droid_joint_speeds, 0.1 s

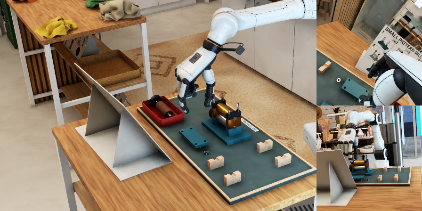R joints -11 9 82 -12 61 -25, 680 156 157, -1 -1 -100, 95 30 -1, 36, tips 22 26 177, 21 106 178, 9 62 105, -14 58 90, -31 57 82. Torso joints 334. Camera 970 1722 994, -9 -88 -46, -99 14 -8

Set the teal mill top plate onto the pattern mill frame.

[0.04, 0.15, 0.31, 0.26, -0.51, 0.07, 0.73, 0.000, 0.000, 0.000, 0.000, 0.000, 0.000, 0.000, 0.000, 0.000, 0.000, 0.001, 0.011, 0.000, 0.000, 0.000, 0.000]
